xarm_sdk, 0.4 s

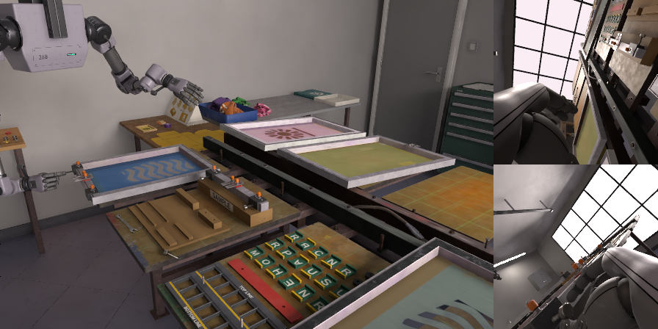R 94 -82 10, 37 93 0, 89 -36 29, 11, tips 15 28 124, 22 64 125, 5 44 74, -11 40 66, -27 38 59. L 427 413 282, 42 53 -74, -90 36 -26, 96, tips 15 12 123, 26 -105 124, 5 -106 125, -16 -106 122, -40 -102 103. Base. Camera 1662 -883 668, -54 76 -36, 81 58 0
right.set_servo_cartesian([93.9, -82.3, 10.4, 90.2, -73.3, 157.8])
right.set_gripper_position(95)
right.move_thumb(14.9, 28.1, 124.5)
right.move_index(22.0, 64.2, 125.4)
right.move_middle(5.0, 43.5, 74.2)
right.move_ring(-11.3, 39.8, 66.1)
right.move_little(-27.1, 37.9, 59.1)
left.set_servo_cartesian([427.3, 413.2, 282.2, -160.8, 38.8, -99.6])
left.set_gripper_position(850)
left.move_thumb(15.0, 12.0, 123.1)
left.move_index(25.9, -105.4, 124.4)
left.move_middle(5.0, -106.2, 125.3)
left.move_ring(-16.1, -106.3, 121.7)
left.move_little(-39.7, -102.0, 103.2)
base.move(0.0, 0.0, 0.0)

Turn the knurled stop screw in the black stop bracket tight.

right.set_servo_cartesian([93.0, -80.2, 10.9, 90.0, -70.1, 158.6])
right.set_gripper_position(97)
right.move_thumb(14.7, 27.9, 124.3)
right.move_index(21.8, 63.8, 125.4)
right.move_middle(5.0, 43.5, 74.3)
right.move_ring(-11.4, 39.8, 65.5)
right.move_little(-27.4, 37.8, 59.2)
left.set_servo_cartesian([426.9, 413.3, 282.0, -160.8, 38.8, -99.7])
